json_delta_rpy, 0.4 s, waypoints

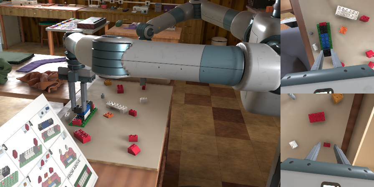R 576 -332 55, 0 0 -100, 10 -99 0, 58. L 726 94 82, 0 0 -100, -100 -7 0, 30. Base. Camera 254 974 580, 23 -89 -41, -96 -26 3

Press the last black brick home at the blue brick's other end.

{"right": {"position": {"x": 0.3, "y": 0.7, "z": 0.5}}, "left": {"position": {"x": 0.5, "y": 1.2, "z": -6.2}, "grip": 0.00}, "base": {"forward": 0.1, "left": 0.0, "turn_left": 0.0}}
